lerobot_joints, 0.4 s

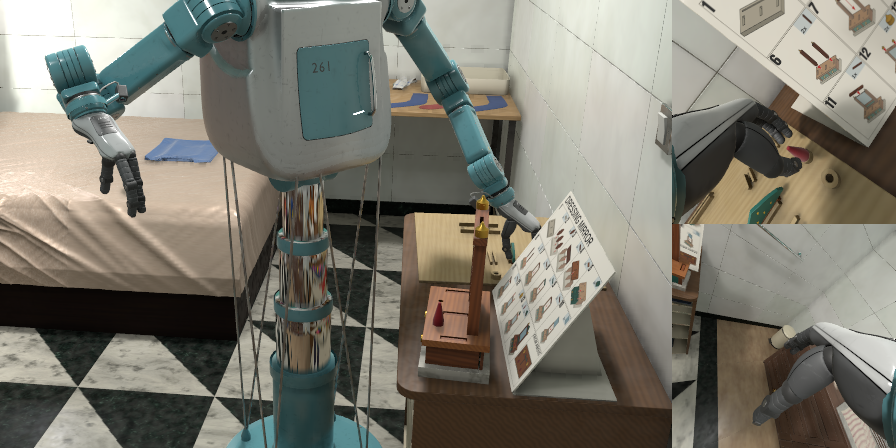R joints -43 32 71 123 76 -83 -22, 189 -540 395, -1 1 -100, 100 -1 -1, 96, tips 15 -12 123, 21 106 124, 4 106 125. L joints -2 47 -38 86 -6 -41 82, 343 396 70, 0 0 -100, -91 -42 0, 34, tips 15 -22 124, 24 -71 125, 6 -71 125. Torso joints 555. Base. Camera 1310 -1065 832, -69 62 -38, 66 75 1
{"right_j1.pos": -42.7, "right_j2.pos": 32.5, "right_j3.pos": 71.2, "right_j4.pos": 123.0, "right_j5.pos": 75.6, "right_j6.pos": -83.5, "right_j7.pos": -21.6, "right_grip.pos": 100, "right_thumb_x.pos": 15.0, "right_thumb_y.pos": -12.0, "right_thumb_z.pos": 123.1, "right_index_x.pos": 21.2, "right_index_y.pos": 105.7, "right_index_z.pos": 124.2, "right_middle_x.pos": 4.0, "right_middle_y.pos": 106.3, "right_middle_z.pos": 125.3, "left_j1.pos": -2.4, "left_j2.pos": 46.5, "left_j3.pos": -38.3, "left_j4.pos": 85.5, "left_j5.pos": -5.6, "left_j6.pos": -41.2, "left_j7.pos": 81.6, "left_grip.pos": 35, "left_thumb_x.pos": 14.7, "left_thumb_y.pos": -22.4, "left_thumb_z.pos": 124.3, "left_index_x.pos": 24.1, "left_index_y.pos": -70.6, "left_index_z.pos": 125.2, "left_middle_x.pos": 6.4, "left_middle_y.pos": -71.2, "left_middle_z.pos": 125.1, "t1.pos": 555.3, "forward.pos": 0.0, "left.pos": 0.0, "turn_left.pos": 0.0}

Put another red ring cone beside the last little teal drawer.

{"right_j1.pos": -42.7, "right_j2.pos": 32.5, "right_j3.pos": 71.2, "right_j4.pos": 123.1, "right_j5.pos": 75.5, "right_j6.pos": -83.5, "right_j7.pos": -21.6, "right_grip.pos": 100, "right_thumb_x.pos": 15.0, "right_thumb_y.pos": -12.0, "right_thumb_z.pos": 123.1, "right_index_x.pos": 21.2, "right_index_y.pos": 105.6, "right_index_z.pos": 124.3, "right_middle_x.pos": 4.0, "right_middle_y.pos": 106.3, "right_middle_z.pos": 125.3, "left_j1.pos": -0.7, "left_j2.pos": 41.2, "left_j3.pos": -38.5, "left_j4.pos": 75.9, "left_j5.pos": -9.4, "left_j6.pos": -35.7, "left_j7.pos": 81.9, "left_grip.pos": 12, "left_thumb_x.pos": 14.8, "left_thumb_y.pos": -31.2, "left_thumb_z.pos": 124.4, "left_index_x.pos": 24.2, "left_index_y.pos": -59.2, "left_index_z.pos": 125.3, "left_middle_x.pos": 6.4, "left_middle_y.pos": -59.1, "left_middle_z.pos": 125.2, "t1.pos": 555.3, "forward.pos": 0.1, "left.pos": -0.1, "turn_left.pos": 0.0}
